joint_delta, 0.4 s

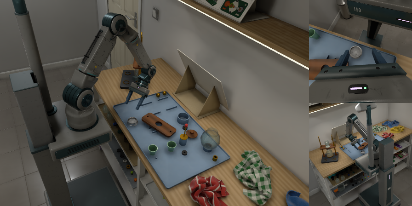R joints -25 37 -17 118 -2 67 -16, 358 20 112, -61 -28 -74, -42 91 0, 70. Torso joints 602. Base. Camera -140 -964 1024, 43 65 -63, 86 -51 7

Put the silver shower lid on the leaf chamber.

R564528484519535459489500 B500500500
